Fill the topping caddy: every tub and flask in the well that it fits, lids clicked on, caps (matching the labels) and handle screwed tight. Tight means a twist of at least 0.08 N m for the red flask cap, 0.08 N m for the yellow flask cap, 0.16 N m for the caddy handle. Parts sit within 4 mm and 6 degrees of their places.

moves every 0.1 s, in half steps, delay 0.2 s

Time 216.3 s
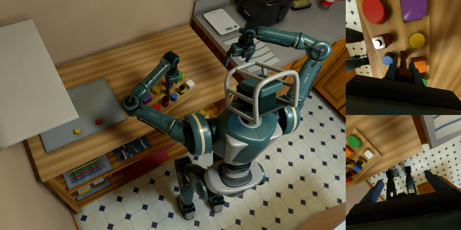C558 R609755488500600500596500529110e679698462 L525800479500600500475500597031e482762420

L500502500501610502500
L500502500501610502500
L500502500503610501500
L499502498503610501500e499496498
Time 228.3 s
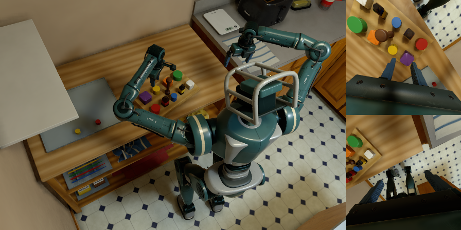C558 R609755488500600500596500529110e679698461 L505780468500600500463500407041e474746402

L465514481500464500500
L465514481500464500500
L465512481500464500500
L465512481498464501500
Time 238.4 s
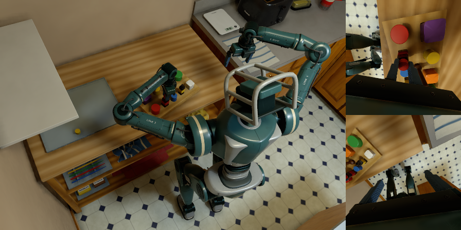C558 R609755488500600500596500529110e679700461 L522799460500600500464500593025e474752402

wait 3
L500500500500502500500
L500502500500530500500
L500502500500568500500
L500504500500586500500
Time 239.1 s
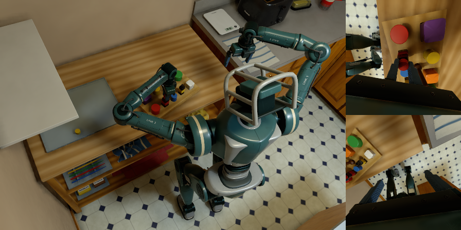C558 R609755488500600500596500529110e679700461 L522799460500600500467500594025e474752402

L500504500500590500500
L500504500500592500500
L500502500500592500500
L500502500500592500500
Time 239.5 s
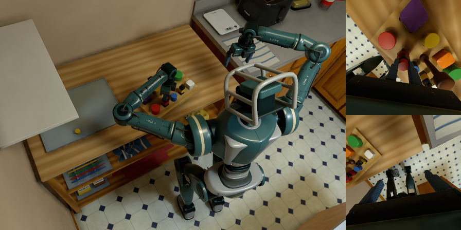C558 R609755488500600500596500529110e679700461 L522799460500600500531500595025e474754403

L500502500501590502500
L500504500501590502500
L500504500500592500500
L499502498500592500500
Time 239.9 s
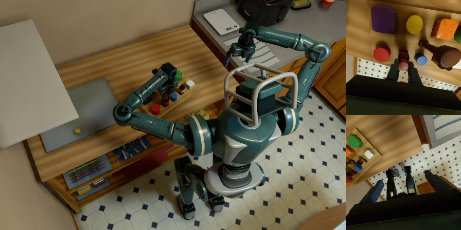C558 R609755488500600500596500529110e679700461 L522800460500600500585500553025e474755403

L499502498501592502500
L499504498501590502500
L500502500499590503500
L500502500499592503500
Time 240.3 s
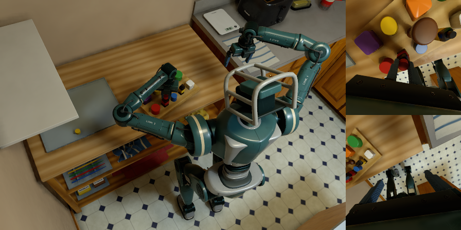C558 R609755488500600500596500529110e679700461 L522800460500600501599500486025e474756403

L499504498500592500500
L497504499500590500500
L497502499501590502500
L500502500501592502500
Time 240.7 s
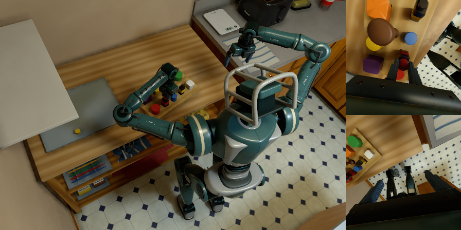C558 R609755488500600500596500529110e679700461 L522800460500600500567500426025e474758403

L500502500501592502500
L498504501501590502500
L498504501501590502500
L498502501501590502500
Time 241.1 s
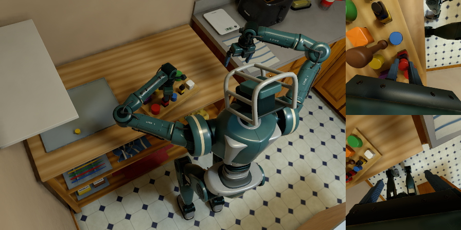C558 R609755488500600500596500529110e679700461 L522800460500600500504500400025e474759403

L498502501501592502500
L498502501501592502500
L498502501501590502500
L498502501501590502500
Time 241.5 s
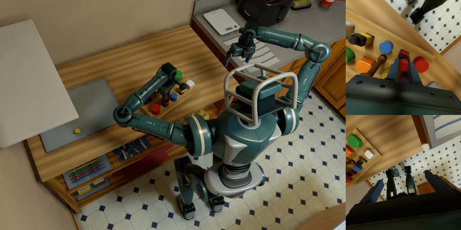C558 R609755488500600500596500529110e679700461 L522800460500600500446500416025e474760404

L498502501501590502500
L498504501501592502500
L498504501503592501500
L498502501502590499500
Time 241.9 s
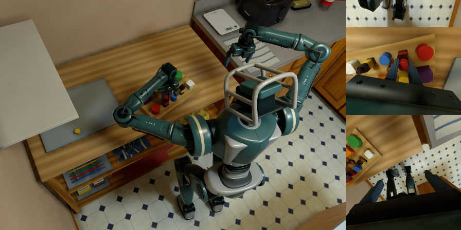C558 R609755488500600500596500529110e679700461 L522800460500600499402500478025e474761404

L500502500500568500500
L500502500501530502500
hold
L500502500500500500500
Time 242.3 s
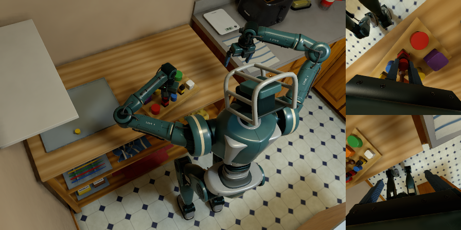C558 R609755488500600500596500529110e679700461 L522800460500600500406500534025e474762404

L498502501500500500513
hold
hold
hold
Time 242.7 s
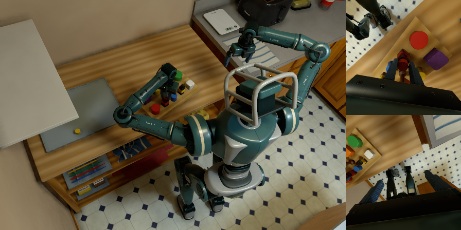C558 R609755488500600500596500529110e679700461 L522800460500600500406500534035e474762404

hold
L500500500500472500500
L500500500500426500500
L502500499499400498500e499496498
L502500499499392498500
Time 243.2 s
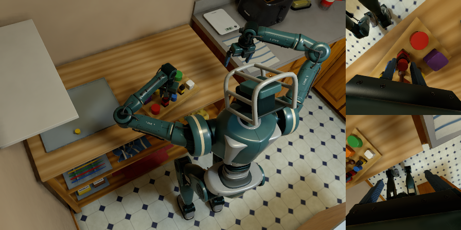C558 R609755488500600500596500529110e679700461 L522800460500600500403500526038e474762404

L500500500500390500500
L500500500500392500500
L500500500499392498500e500494500
L500500500499392498500
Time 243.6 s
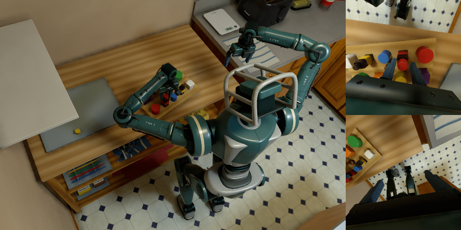C558 R609755488500600500596500529110e679700461 L522800460500600500409500458038e474762404

L500500500500392500500
L500500500500390500500
L500500500499390498500
L500500500499392498500e500494500
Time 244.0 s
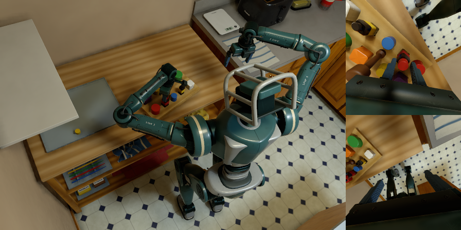C558 R609755488500600500596500529110e679700461 L522800460500600500479500402038e474761404

L500500500499392498500
L500500500499392498500
L500500500499392498500
L500500500500392500500
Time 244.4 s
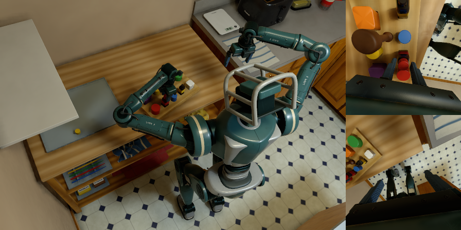C558 R609755488500600500596500529110e679700461 L522800460500600500558500419038e474761404

L500500500500392500500e500494500
L500500500499392498500
L500500500499390498500
L500500500499390498500
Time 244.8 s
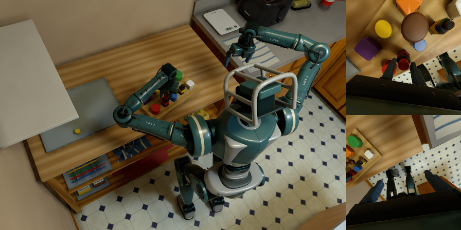C558 R609755488500600500596500529110e679700461 L522800460500600500599500488038e474760404

L500500500499392498500
L500500500500392500500e499492498
L500500500500392500500
L500500500499392498500
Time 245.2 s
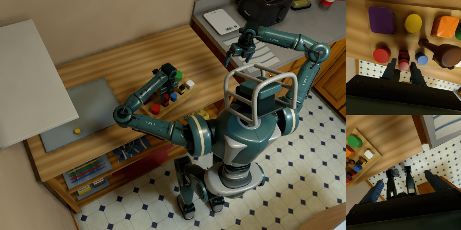C558 R609755488500600500596500529110e679700461 L522800460500600500576500565038e474760404

L500500500499392498500
L498500501500392500462
L500500500500420500500
L500498500500464500500
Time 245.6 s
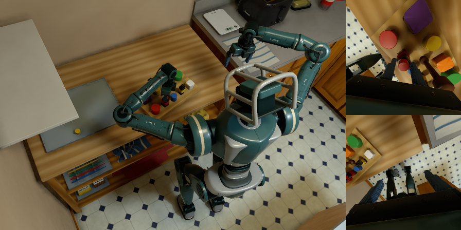C558 R609755488500600500596500529110e679700461 L522800460500600500503500600038e474759404

hold
hold
hold
L500500500500524500500
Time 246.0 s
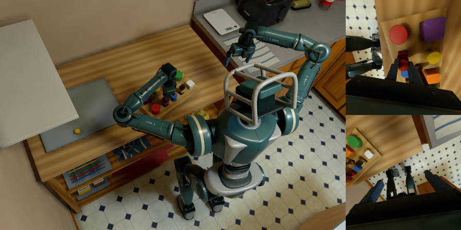C558 R609755488500600500596500529110e679700461 L522800460500600500467500594025e474760404

L500500500500562500500
L500502500500586500500
L502502499500590500500
L502504499500590500500
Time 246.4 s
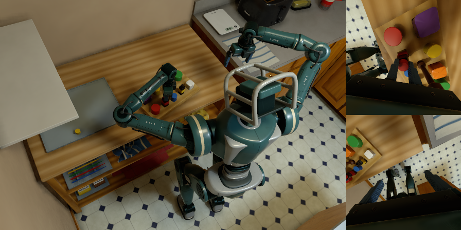C558 R609755488500600500596500529110e679700461 L521800460500600500498500600025e474760404

L502506499500592500500
L502504499500592500500
L502504499500592500500
L502504499500592500500
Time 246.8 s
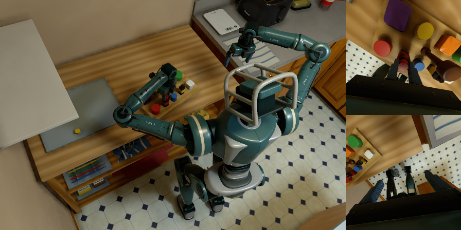C558 R609755488500600500596500529110e679700461 L522800460500600500562500578025e474761404

L502504499500592500500
L502504499500590500500
L499504498500590500500
L499502498500592500500
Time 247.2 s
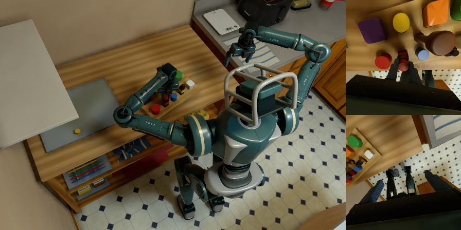C558 R609755488500600500596500529110e679700461 L522800460500600500598500520025e474762404

L499504498500592500500
L500504500500592500500
L500504500500592500500
L499504498500590500500
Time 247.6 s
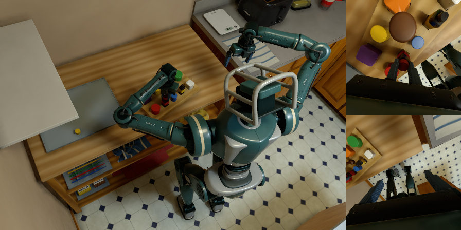C558 R609755488500600500596500529110e679700461 L522801460500600500588500453025e474763404

L499502498501590502500
L499502498501592502500
L500504500500592500500
L500504500500590500500
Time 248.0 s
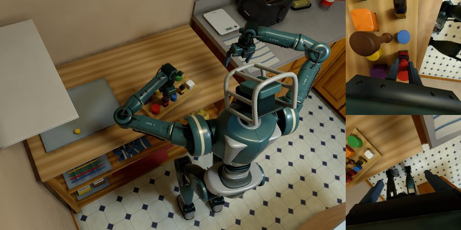C558 R609755488500600500596500529110e679700461 L522801460500600500537500407025e475764404

L500502500501592502500
L500502500501592502500
L500502500500590500500
L498504501500592500500
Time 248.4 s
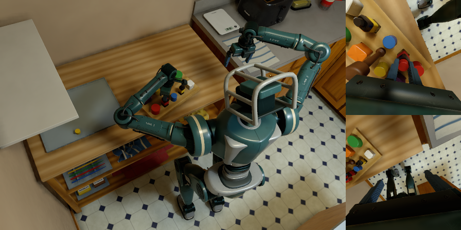C558 R609755488500600500596500529110e679700461 L522801460500600500469500405025e475765404

L500502500501592502500
L500502500501592502500
L498502501500590500500
L498502501500590500500
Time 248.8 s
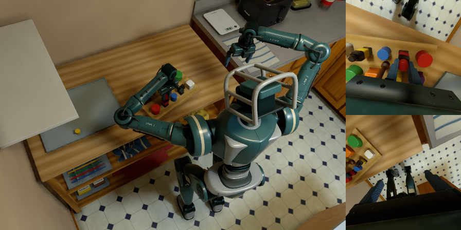C558 R609755488500600500596500529110e679700461 L522801460500600500420500440025e475765405

L500504500500592500500
L500502500501592502500
L500502500502574499500
L500502500502536499500
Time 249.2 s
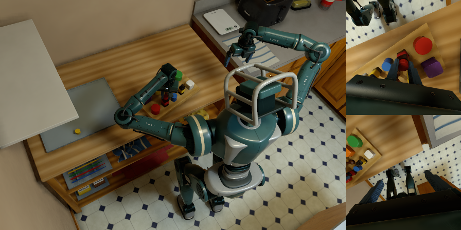C558 R609755488500600500596500529110e679700461 L522801460500600499401500514025e475766405

L501502502500510500500
hold
hold
L500502500502498499514
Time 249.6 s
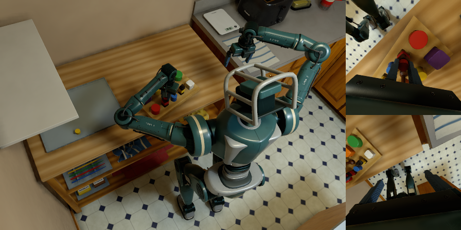C558 R609755488500600500596500529110e679700461 L522801460499600500408500539025e475767405

hold
hold
hold
L500500500500480500500
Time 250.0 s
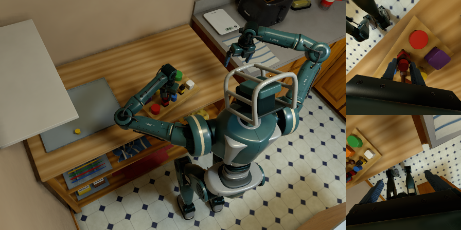C558 R609755488500600500596500529110e679700461 L522801460500600500408500538039e475767405

L500500500499438498500
L500500500499408498500
L500500500500398500500e500494500
L500500500500396500500
